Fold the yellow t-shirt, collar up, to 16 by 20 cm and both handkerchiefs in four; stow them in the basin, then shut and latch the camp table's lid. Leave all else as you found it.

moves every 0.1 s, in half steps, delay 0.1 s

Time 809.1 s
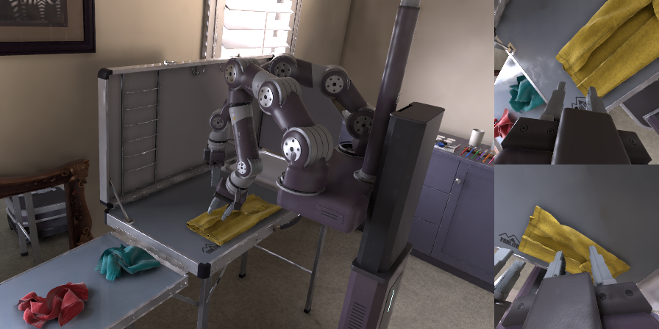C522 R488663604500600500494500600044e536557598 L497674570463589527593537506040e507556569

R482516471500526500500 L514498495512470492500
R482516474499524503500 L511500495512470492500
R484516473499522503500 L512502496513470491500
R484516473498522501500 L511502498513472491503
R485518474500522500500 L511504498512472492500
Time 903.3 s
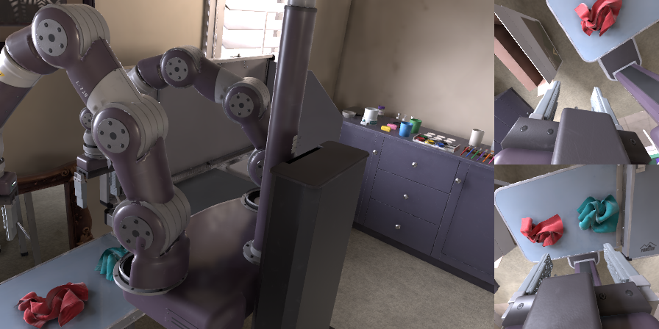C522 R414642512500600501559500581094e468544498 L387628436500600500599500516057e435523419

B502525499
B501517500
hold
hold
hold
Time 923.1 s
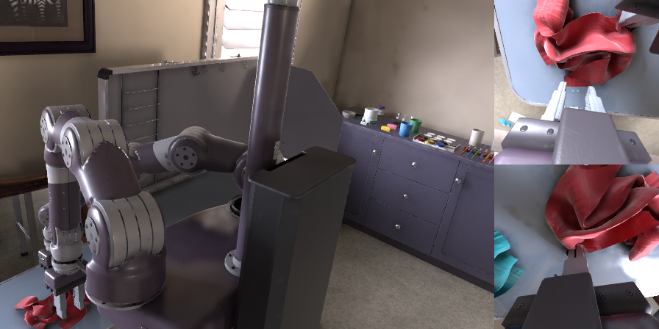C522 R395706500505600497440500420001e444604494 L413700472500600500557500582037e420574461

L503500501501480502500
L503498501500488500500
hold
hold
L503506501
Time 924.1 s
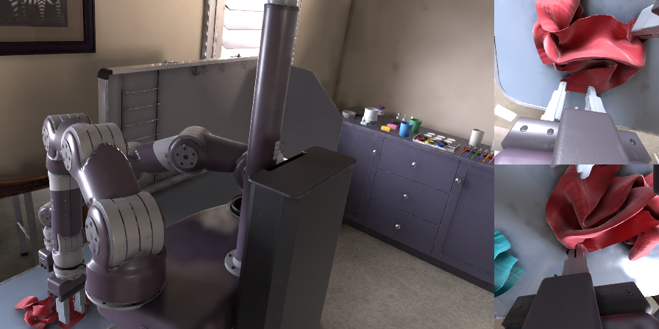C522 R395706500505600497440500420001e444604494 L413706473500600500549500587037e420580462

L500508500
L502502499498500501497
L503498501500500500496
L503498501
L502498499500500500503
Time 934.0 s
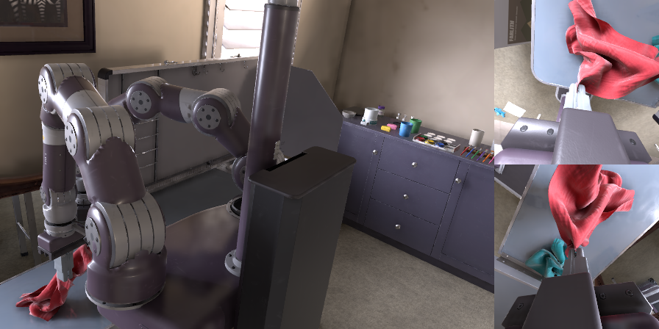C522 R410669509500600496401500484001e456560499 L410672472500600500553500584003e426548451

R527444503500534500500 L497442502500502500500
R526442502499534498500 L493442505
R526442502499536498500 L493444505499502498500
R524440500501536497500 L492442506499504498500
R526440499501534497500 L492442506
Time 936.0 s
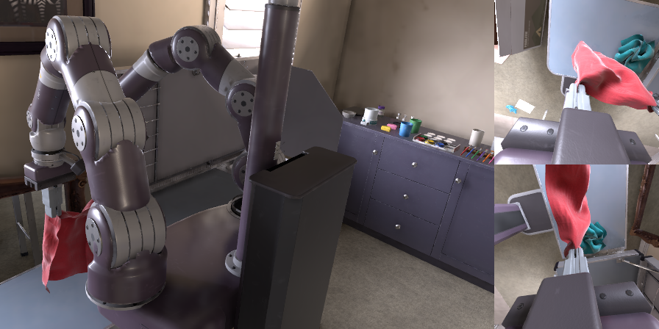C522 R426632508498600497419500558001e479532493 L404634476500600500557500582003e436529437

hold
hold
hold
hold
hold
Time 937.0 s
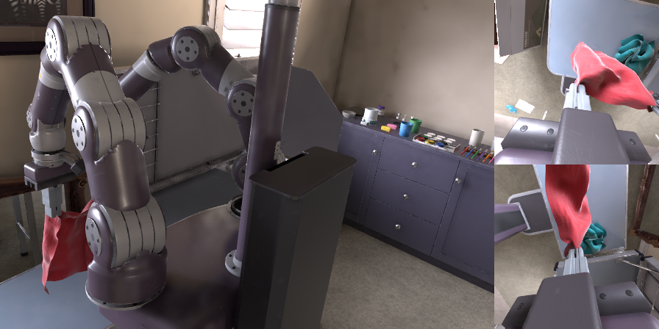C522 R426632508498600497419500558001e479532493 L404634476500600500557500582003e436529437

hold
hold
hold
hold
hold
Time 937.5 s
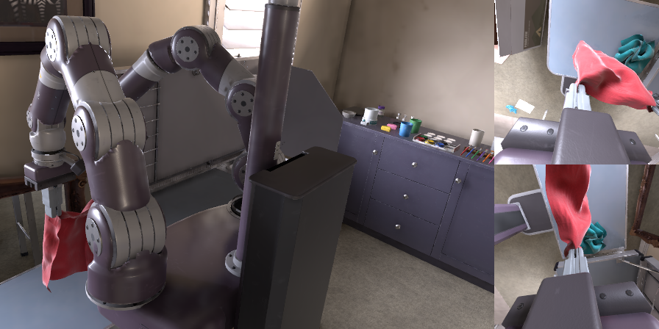C522 R426632508498600497419500558001e479532493 L404634476500600500557500582003e436529437

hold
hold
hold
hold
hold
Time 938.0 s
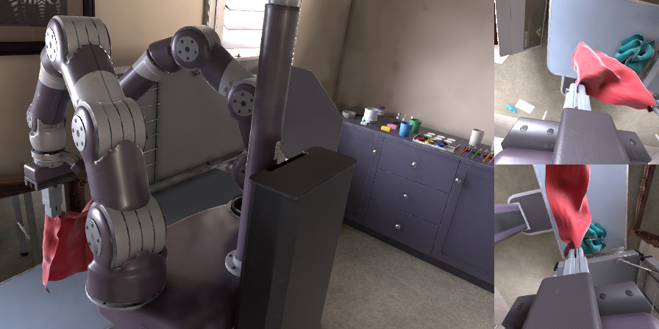C522 R426632508498600497419500558001e479532493 L404634476500600500557500582003e436529437

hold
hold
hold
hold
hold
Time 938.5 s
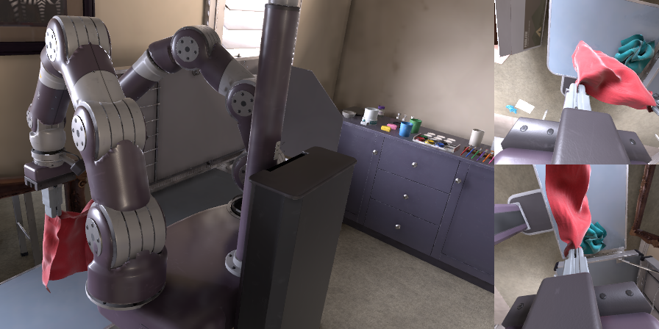C522 R426632508498600497419500558001e479532493 L404634476500600500557500582003e436529437

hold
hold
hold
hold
R504498502
R505498504
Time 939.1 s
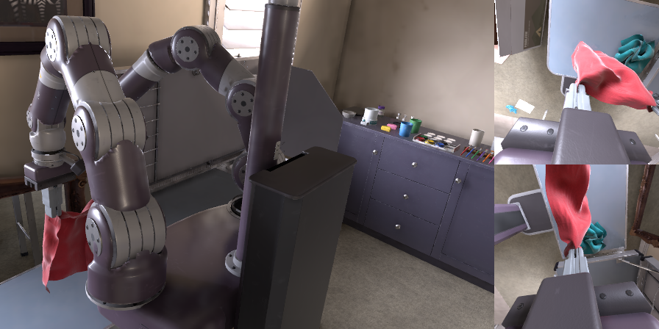C522 R426632508498600497419500558001e479532493 L404634476500600500557500582003e436529437

R506498505
R507500507
R509500506
R509498506
R507498507
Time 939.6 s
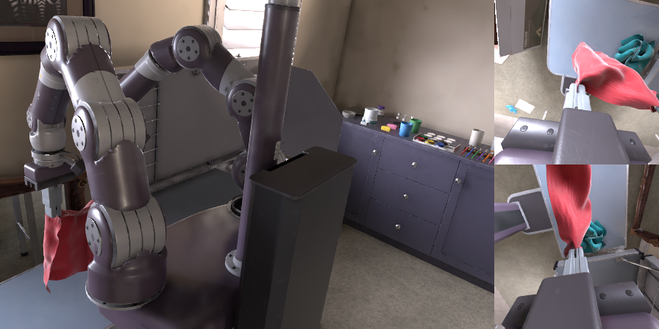C522 R428632510498600497419500558001e480531494 L404634476500600500557500582003e436529437

R507498507
R507498507
R507498507
R507500507
R507500507
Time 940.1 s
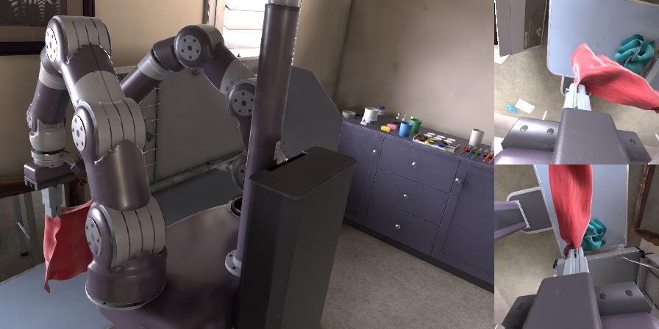C522 R429632512498600497419500558001e480531495 L404634476500600500557500582003e436529437

R507498507
R510498508
R510498508
R506498505
R505498504
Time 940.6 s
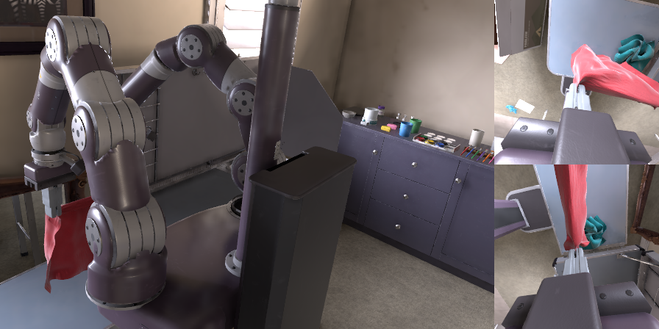C522 R431632515498600497419500558001e481531496 L404634476500600500557500582003e436529437

R505498504
hold
R501498497
hold
hold
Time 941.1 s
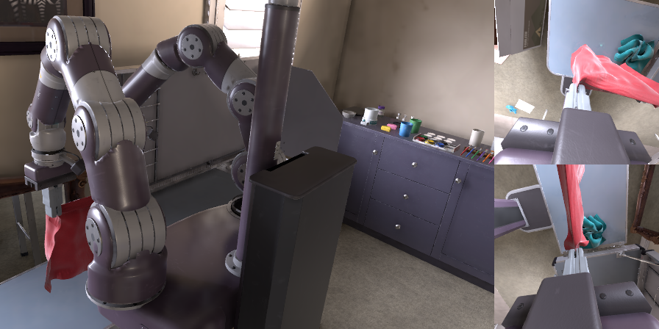C522 R431632515498600497419500558001e482531496 L404634476500600500558500582003e436529437

hold
hold
hold
hold
hold
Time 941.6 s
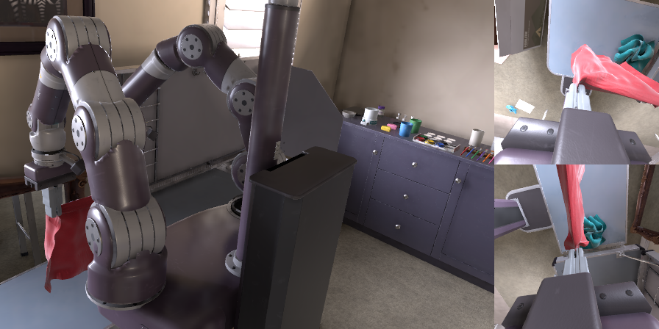C522 R431632515498600497419500558001e482531496 L404634476500600500557500582003e436529437

R513496491 L513494491
R526490482 L526488482
R540486473 L541482472
R548482467 L549480466
R550480463 L551480465
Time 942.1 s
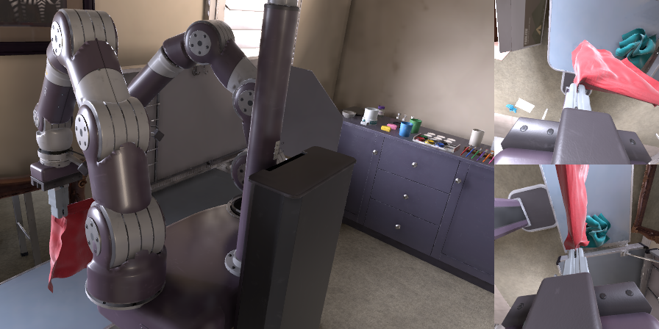C522 R439629510498600497419500558001e488527493 L412631471500600500557500582003e442524432

R548482464 L551478465
R549482466 L553478464
R549482466 L552480466
R541484472e535478483 L544484472e519492482
R530488477e522482490 L533486477e525490473
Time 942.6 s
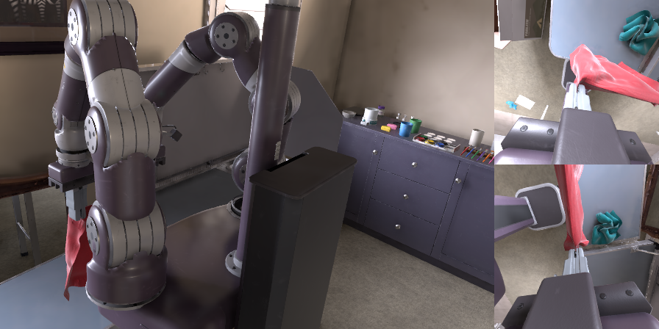C522 R451625501498600497419500558001e500521487 L425626462500600500557500582003e451518422

R515494487e512490492 L518492488e516496481
Re503500498 L507498495500500500500e507500493
L500498500e500500500
Le500500500
hold
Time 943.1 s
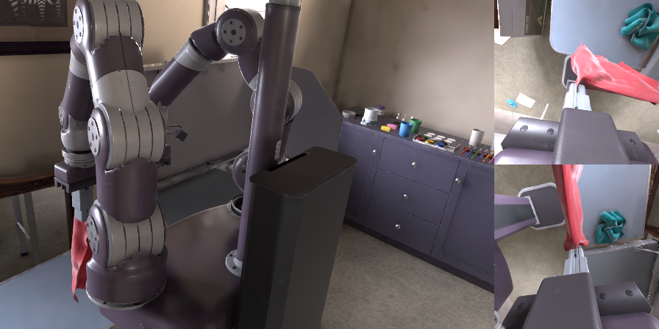C522 R453625500498600497419500558001e502520486 L427625461500600500558500582003e453518420

hold
hold
hold
hold
hold
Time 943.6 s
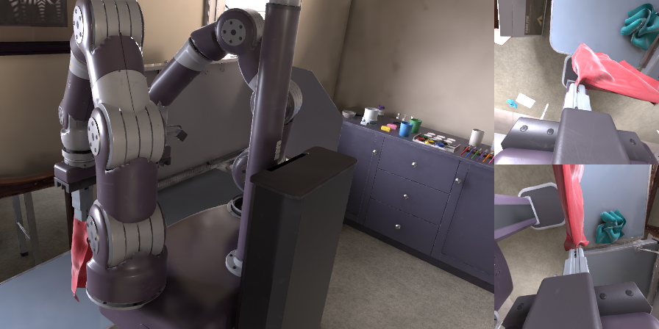C522 R453624500498600497419500558001e502520486 L427625461500600500558500582003e453518420

B500499500
B500494500
B499487500
B499479500
B499472500
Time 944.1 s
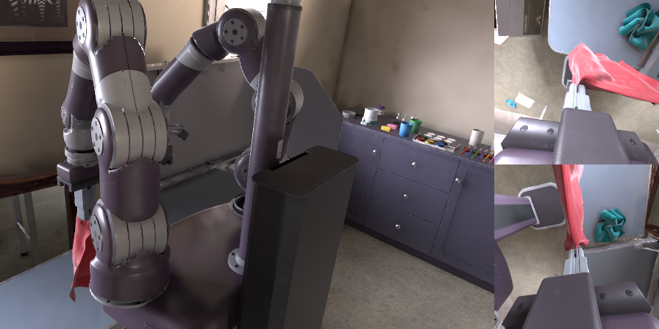C522 R456624503499600497419500558001e505520490 L430625464500600500557500582003e457518424

B499465500
B498458501
B498452501
B498447500
B497441500
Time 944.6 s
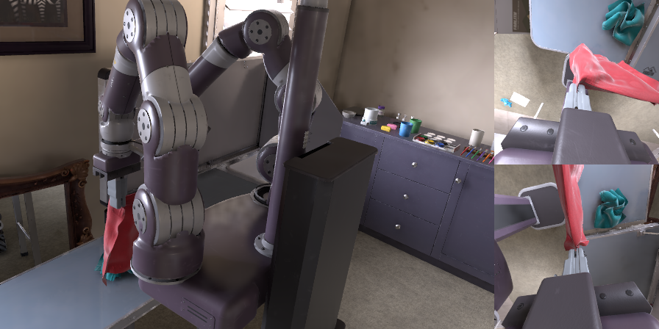C522 R470624522498600497418500558001e519520509 L444625483500600500557500582003e471518443

B497437500
B498434500
B498431501
B497430501
B497428500
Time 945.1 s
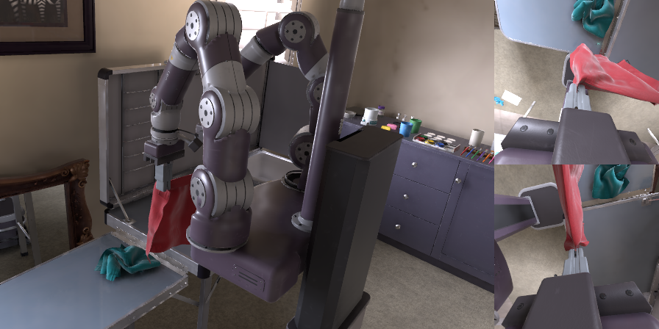C522 R493625551498600497418500558001e542520537 L467625512500600500557500582003e494518471

B497429500
B497430501
B497431501
B497433500
B497437500
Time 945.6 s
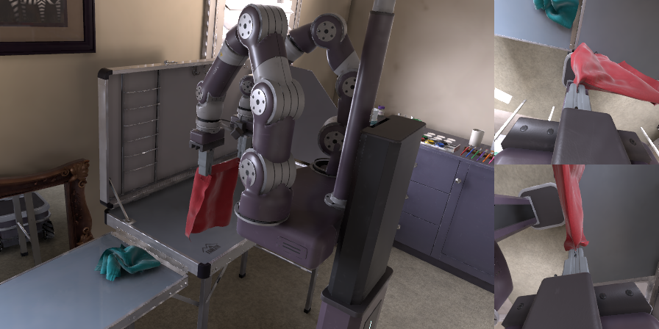C522 R516625581498600497418500558001e565520567 L490625542500600500557500582003e517518501

B497440501
B498446501
B498451500
B498457500
B499464500
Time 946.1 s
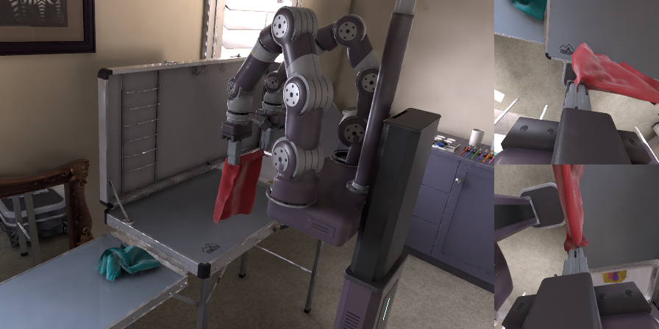C522 R534625604498600497418500558001e582520590 L508625565500600500557500582003e535518524

R499498496 B499470500
B499477500
B499485500
B500493500
hold
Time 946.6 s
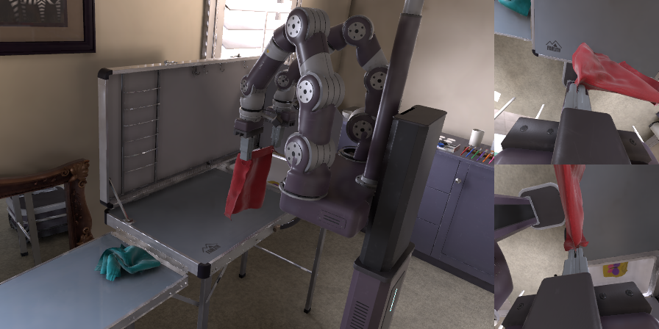C522 R541625613498600497418500558001e589520599 L515625573500600500557500582003e541518532

hold
hold
hold
hold
hold
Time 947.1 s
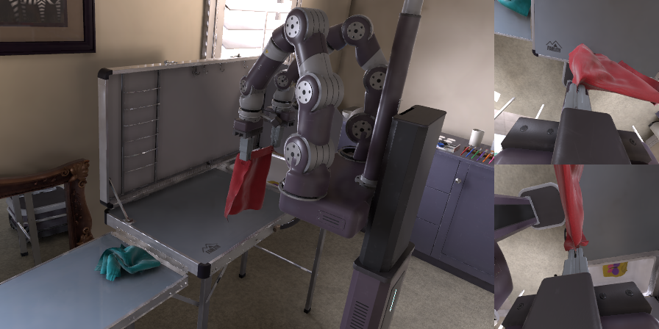C522 R540624612498600497418500558001e589520599 L514625573500600500557500582003e541518532

hold
hold
hold
hold
hold
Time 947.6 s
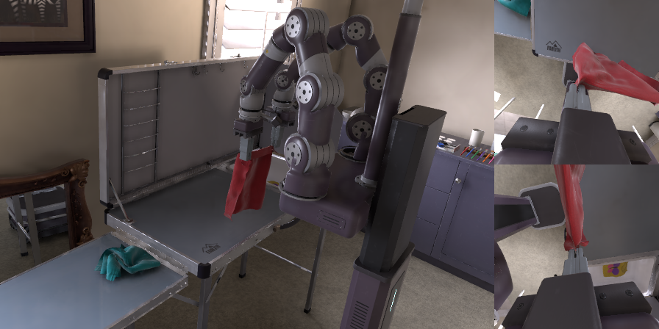C522 R540624612498600497418500558001e589520599 L514625573500600500557500582003e541518532

hold
hold
hold
hold
hold
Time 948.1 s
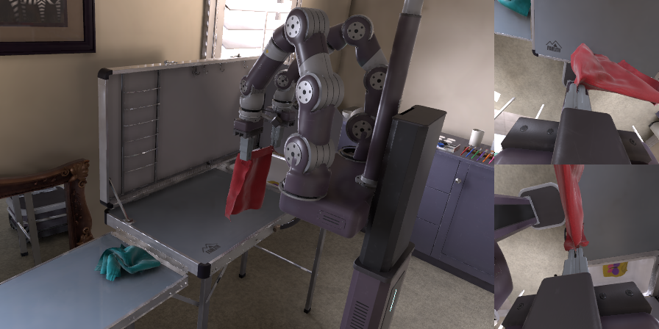C522 R540624612498600497418500558001e589520599 L514625573500600500557500582003e541518532

hold
hold
hold
R497510502 L497510502
R493522505 L492522506
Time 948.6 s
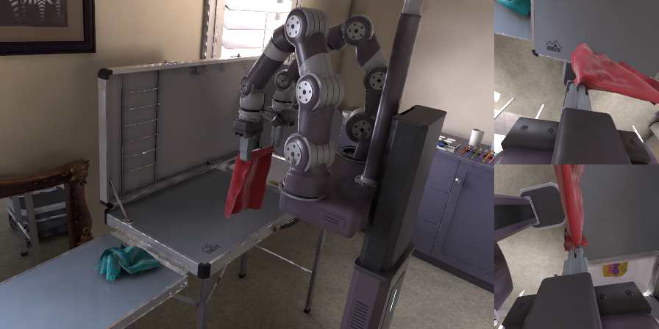C522 R540625612498600497418500558001e588521599 L514626573500600500557500582003e541518533

R487532509 L485532510
R482538512 L482540512500502500500
R479542515 L479542515
R477538516501500502500 L477538516
R477536516 L475536517
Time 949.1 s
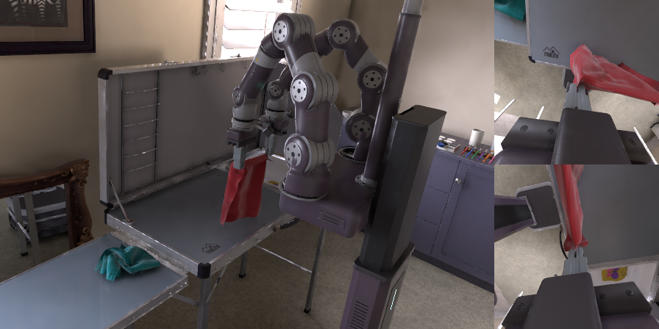C522 R535636616499600497418501557001e577526603 L509636577501600499558500582003e533523543

R475536517 L474536515
R474534518 L473534516
R472532519 L472532519
R470534520 L470532520
R470534520 L470532520
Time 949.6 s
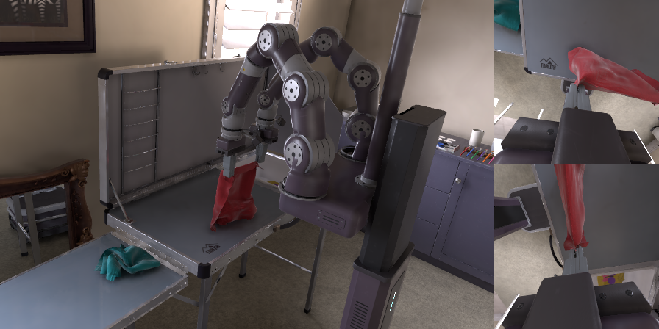C522 R527646622499600497418501557001e566533609 L501646582501600499558500582003e524531551

R470530520 L470530520
R471530522 L470530520
R471530522 L468530520
R470530520 L468532520
R469530522 L469530522
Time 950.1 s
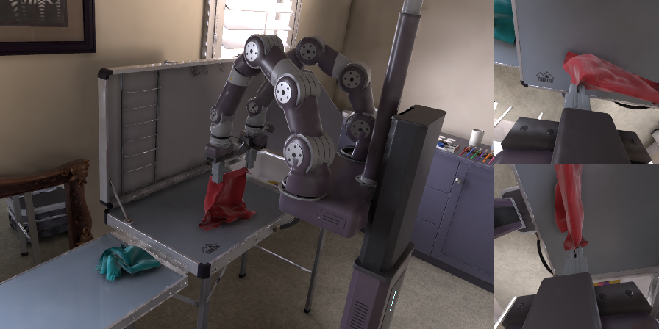C522 R518655628499600497418501557001e558542614 L492655589501600499558500582003e517540558

R469530522 L469528522
R467526523 L469526522
R467524523 L467524523
R468522524 L464522522
R467520525 L464520522
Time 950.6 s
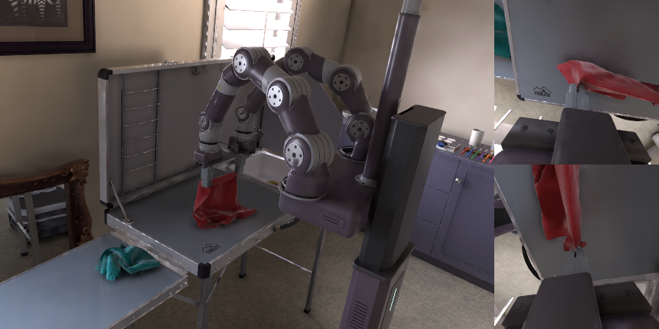C522 R509662634498600497418501557001e550552618 L483663595501600499558500582003e510550563

R464518525 L464518525
R464516525 L464514525
R464514525 L463514523
R464512525 L461512524
R470510523 L469510522
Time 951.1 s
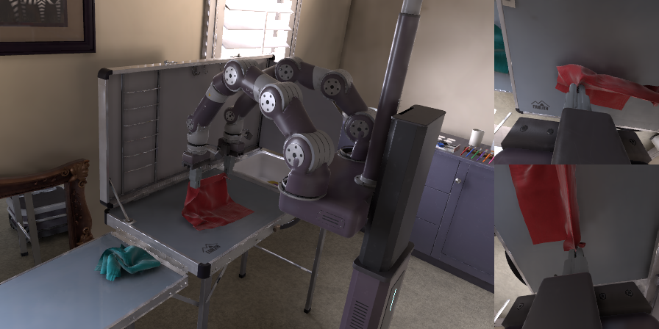C522 R498667641499600497418501557001e545562622 L473668602501600499558500582003e504559567

R478506518 L477504516
R490502510 L490502507
L497498499
hold
hold
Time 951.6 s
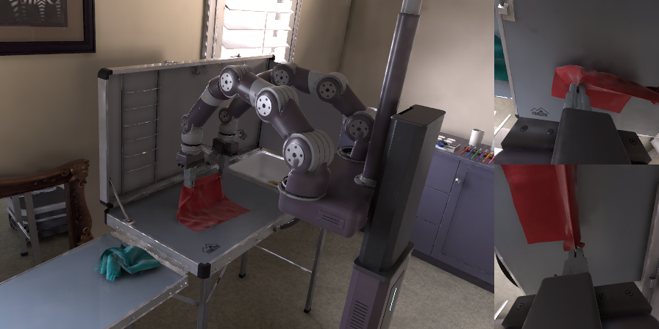C522 R495668644498600497418500557001e543565624 L469669605500600500558500582003e503562568

R502498499
hold
R502500499 L502500499
R505506497 L505508497
R507514493500502500500 L508516494
R512520489 L514522488
R517524486499502498500 L518526483500502500500
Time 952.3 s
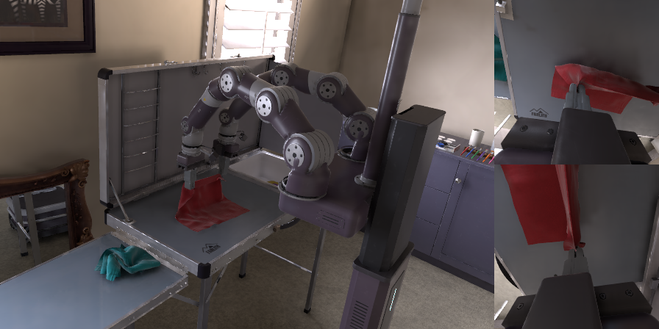C522 R496671643498600497419500558001e543566623 L470671604500600500558500582003e503564568

R522522480497502495500 L522524480499504498500
R525520476494504492500 L524520479498502497500
R526518475493504490500 L529518475497502495500
R527518476493502490500 L529518475497504495500
R527518476494502492500 L529520475497504495500
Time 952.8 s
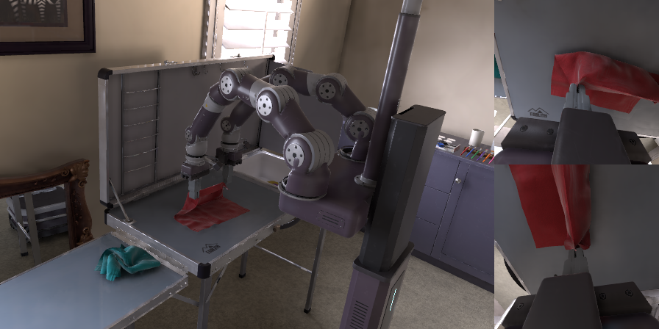C522 R501677638504600493420508560001e542569623 L476678598503600498560500580003e503565568

R526520477494504492500 L527520476497502495500
R524520479493504490500 L526520477497502495500
R524522479493502490500 L524522479498502494500
R524522479494502492500 L526524477498502494500
R524522479496502491500 L524522479498502497500
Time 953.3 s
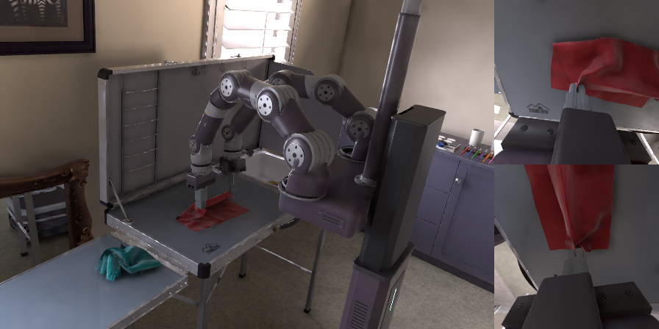C522 R508683632512598487423518561001e541573622 L483684592508600495562499579003e503567568

R521518481496502491500 L519518482498504497500
R515512487497502495500 L515512487
R508506494 L509506492499500498500
R503502498
hold
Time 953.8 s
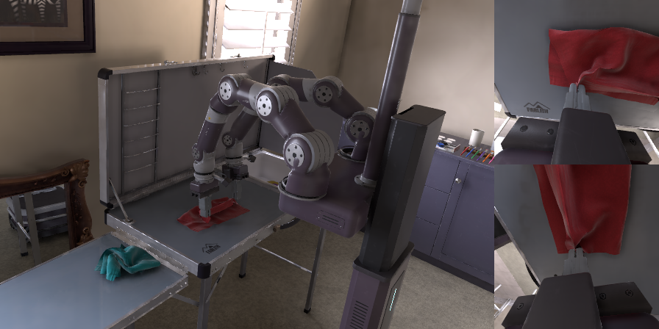C522 R512687628517597484425524562001e540576622 L487688589510599493563499578003e503569568

hold
R505494497 L505494497
R510490493500502500500 L508490494500502500500
R513488491 L512488492
R514488488499502498500 L513490491500502500500
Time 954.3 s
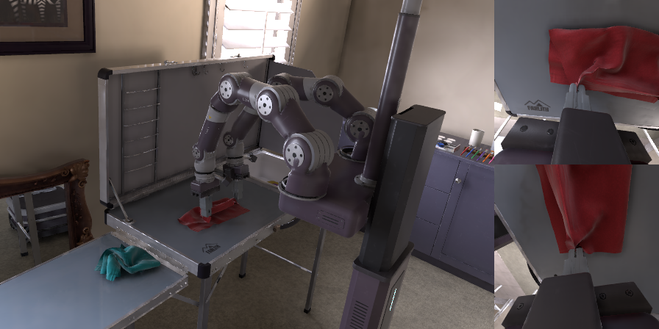C522 R513686627517597484425523562001e541574622 L488687588510599493564499577003e503567568

R517494486 L516496489500502500500
R518502488 L516502489
R513508491 L514508493
R510510493501500502500 L511512495
R506514498503500505500 L503516498501500502500
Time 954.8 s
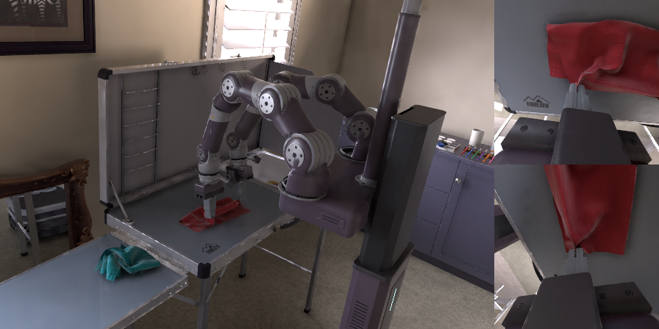C522 R516687625517597483426524563001e541573621 L491688586510599493564499577003e504567568

R499516503505500507500 L495516503503502505500
R495516503507500507500 L492516506503500505500
R495514503508500509500 L490516507503500505500
R495512503510500510500 L487514506506500508500
R493512505512500511500 L489512505507500510500
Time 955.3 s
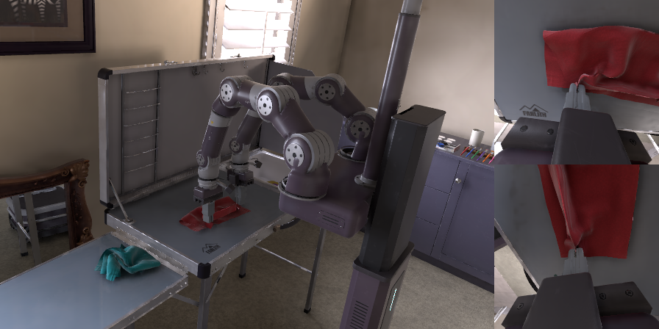C522 R515692626510599490424514564001e541574620 L489693587505600496565499576003e503571569

R493508505511500509500 L492510506507500510500
R495504503508500509500 L495506503506500508500
L498502501
R502500499
hold
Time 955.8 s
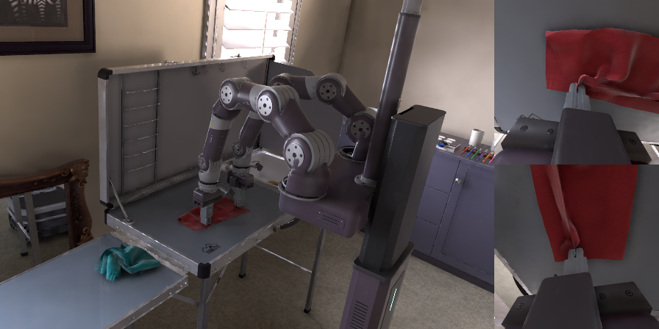C522 R514693627504600496424506565001e541574618 L487695588500600500565500576003e504572569

hold
R502498499503500501500
R502500499 L500500500
hold
L502500499
R503500501
R503502501 L502500499
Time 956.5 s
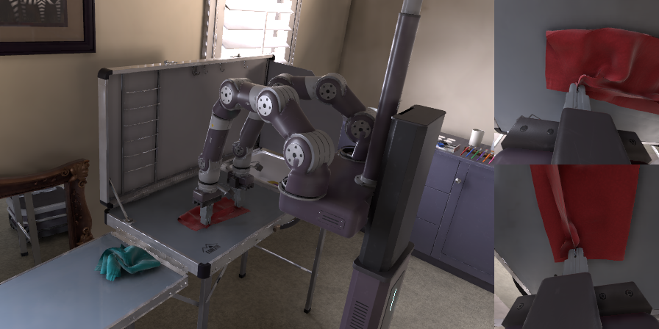C522 R514694627504600497424505565001e541574618 L487695588500600500565500576003e504572569

R502502499500500500507 L502500499498500501510
R503500498 L499500496498500501507
R505498497500500500506 L497498492500500500506
R507498495 L496498491
R508498494500500500507 L494500492500500500510
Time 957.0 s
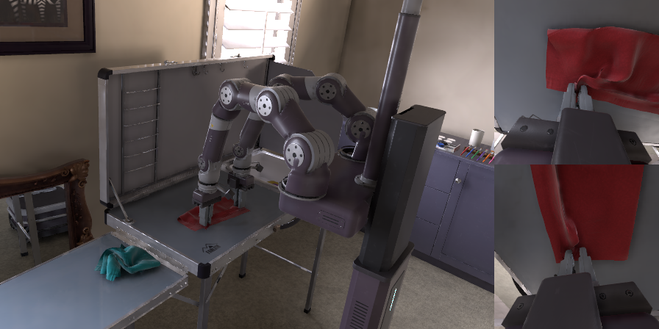C522 R514694626504600497424505565013e541575618 L487695587500600500565500576019e503572568

R508498494 L493500490
R507498495500500500507 L495500489501500502509
R505500497 L496500491
R505500497 L497500492500500500500
R505500497 L497498495
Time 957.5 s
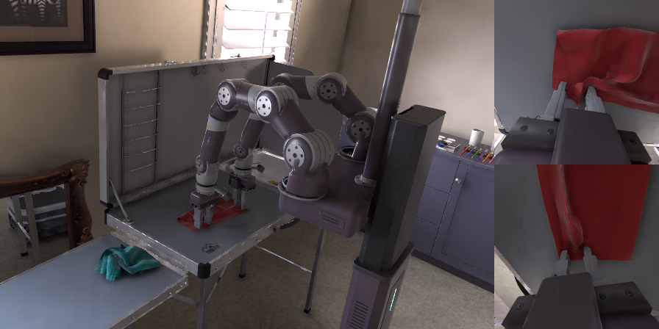C522 R516694625504600497424505565027e541574617 L485696585500600500565500576038e501573567

L499498498
hold
hold
R502484499 L502484499
R502470499500500500503 L502468499500500500503
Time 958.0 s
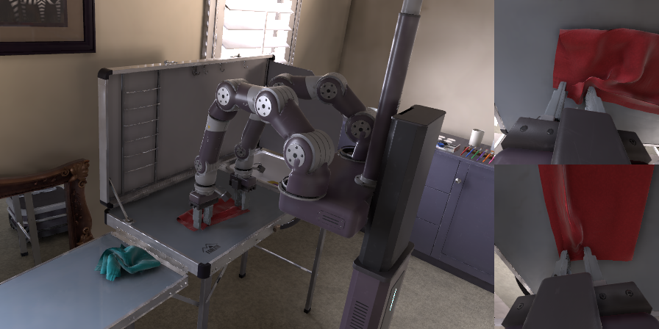C522 R516693625504600497424505565027e541573617 L484695585500600500565500576038e501572567

R502456499 L503456498
R500446500501500502510 L503448498500500500504
R497442499 L505444497500498500500
R493440500501500502510 L507446493500498500505
R488442501501500502500 L509448489500498500500
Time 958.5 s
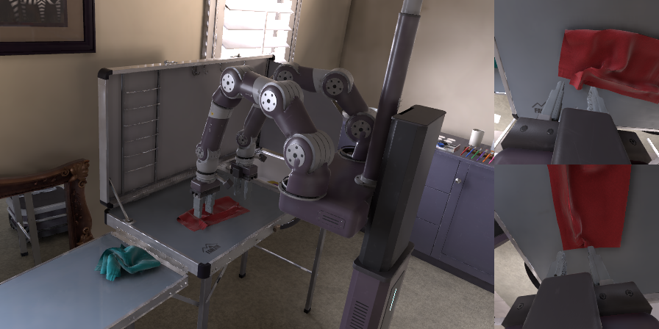C522 R515679625503600498424504565050e545561615 L485681584500600500564500577049e505560563

R487444502502500503510 L511450485500498500505
R484444501 L515452483499498498500
R481444501501500502506 L516456481499498498500
R481454501501500502500 L515462483
R486466500501500502500 L511474485500498500500
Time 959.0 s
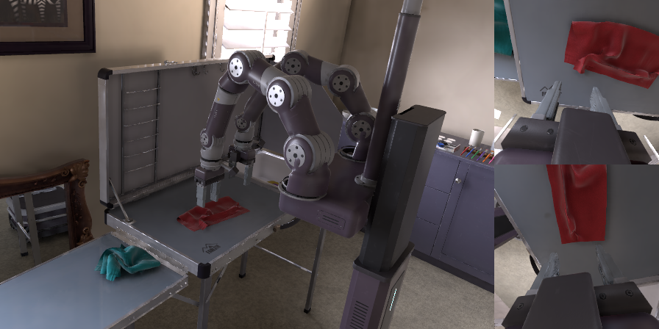C522 R511665626500600499424501565066e549552613 L488669580500600500563500578054e509548558

R493482500 L507486493
L503494498498500501503
L502500499497500499500
hold
L502498499
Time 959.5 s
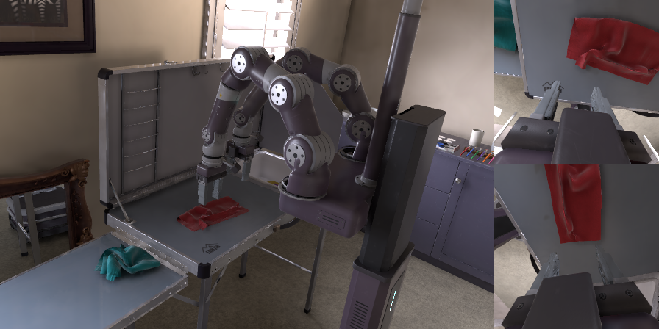C522 R509663626500600500424500565066e550551613 L489668579500600500562500578057e510547557

hold
hold
hold
R503514498500500500494 L498512504500500500496
R507532495500500500483 L495528506500502500489
R507552495 L491544511
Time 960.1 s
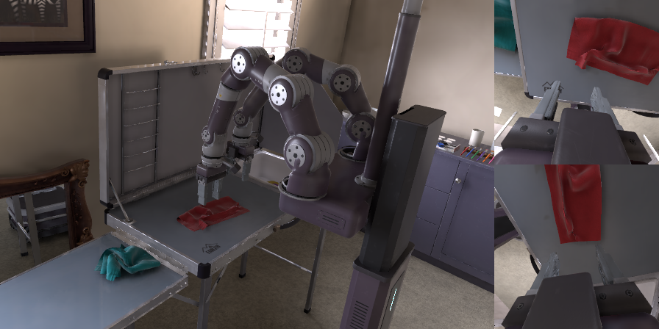C522 R510665625500600499424501565049e548553613 L489670579500600499562500578046e509550559

R507562495501500502489 L487554513503502501494
R508566494 L487558513503502501500
R510564493501500502494 L489556512501504502496
R511554495 L492546510
R508538497 L494532509
